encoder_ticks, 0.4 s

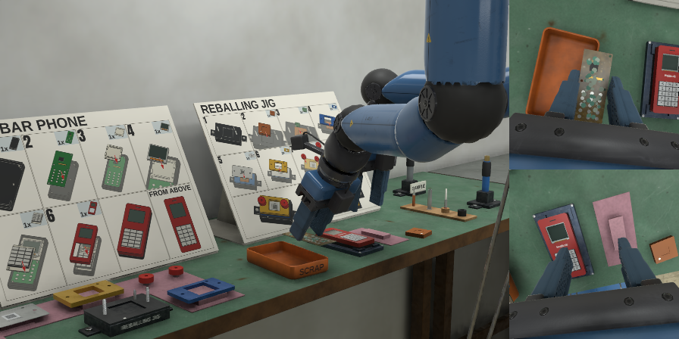R joints -22 10 80 -5 -81 -160, 508 -61 81, 18 -1 -98, 4 -100 2, 60. L joints -21 -9 93 -15 -56 -150, 467 116 64, 52 2 -85, 5 -100 1, 38. Torso joints 823. Base. Camera -501 931 406, 80 -58 -18, -59 -81 0
1797,2165,2958,1996,1129,225,60,1807,1942,3111,1881,1415,337,38,823,0,0,2048

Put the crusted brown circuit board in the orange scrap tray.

1886,2013,3151,1950,1251,216,60,1909,1926,3111,1952,1460,181,27,823,0,0,2048
